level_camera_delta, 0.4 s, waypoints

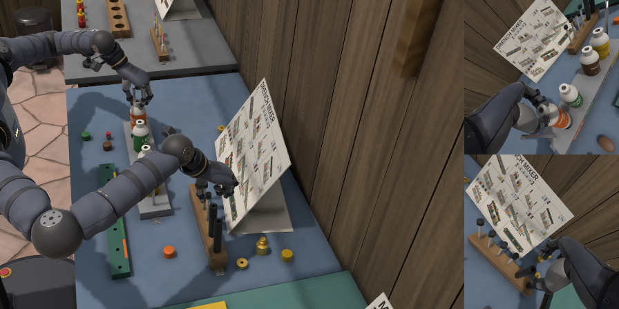R 4 927 942, 0 100 0, 89 0 46, 45, tips 15 17 124, 23 77 126, 6 77 126, -10 40 66, -22 39 59. L -256 968 1393, 0 100 0, -98 0 22, 15, tips 14 -30 124, 26 -61 126, 5 -61 125, -10 -43 56, -22 -42 50. Base. Camera 1129, 3 64 77, 100 -5 0

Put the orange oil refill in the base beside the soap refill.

R501515499500500499501t500500500i500500500m500500500r500500500l501500500 L500499500500500500486t505477492i496516495m500509496r500500500l501501501 B500500500
